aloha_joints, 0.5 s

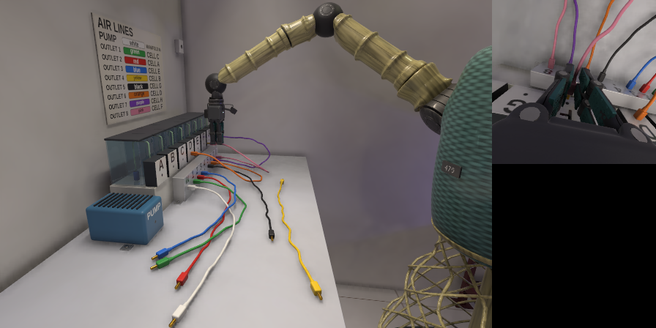R joints 138 33 4 80 -32 -58 7, 816 -538 133, 0 0 -100, 16 99 0, 13. Torso joints 527. Base. Camera 689 629 379, 0 -96 -29, -100 0 1
[2.401, 0.571, 0.067, 1.401, -0.551, -1.005, 0.116, 0.12, 0.527, 0.000, 0.000, 0.000]

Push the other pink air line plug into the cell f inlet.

[2.369, 0.560, 0.083, 1.358, -0.539, -1.019, 0.107, 0.00, 0.527, 0.000, 0.000, 0.000]
